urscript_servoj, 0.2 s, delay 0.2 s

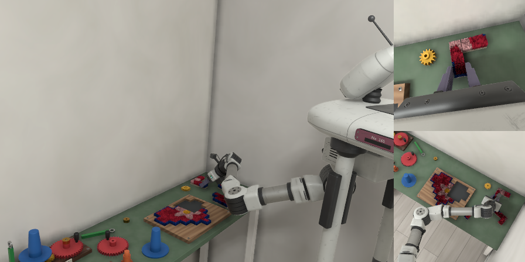R joints -52 67 85 91 150 76 -65, 914 120 21, 60 29 -74, 44 -90 0, 29. Torso joints 621. Base. Camera -539 1036 814, 83 -48 -29, -49 -87 6
servoj([-0.9143, 1.1766, 1.4763, 1.5910, 2.6231, 1.3304, -1.1427])
rq_move(187)
set_torso([0.621])
set_base([0.000, 0.000, 0.0000])

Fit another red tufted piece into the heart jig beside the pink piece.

servoj([-0.9103, 1.2248, 1.4293, 1.6200, 2.5695, 1.3865, -1.1244])
rq_move(196)
